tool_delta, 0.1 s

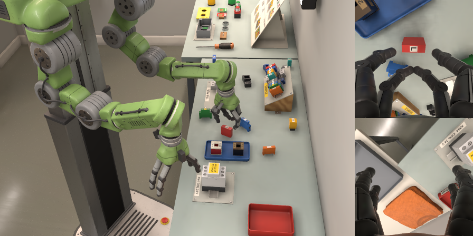R -70 949 920, 0 100 0, 79 0 61, 126, tips 18 -74 147, 18 74 147, -18 74 147, -18 -74 147. L 132 1076 1343, 8 99 12, -82 0 58, 60, tips 18 38 147, 18 -38 147, -18 -6 147, -18 6 147. Base. Camera 1142, -4 62 79, 100 7 0

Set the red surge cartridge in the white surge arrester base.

R500500500r500500500 L501500516500500500492t500495500i500505500m500501500r500499500 B500500500
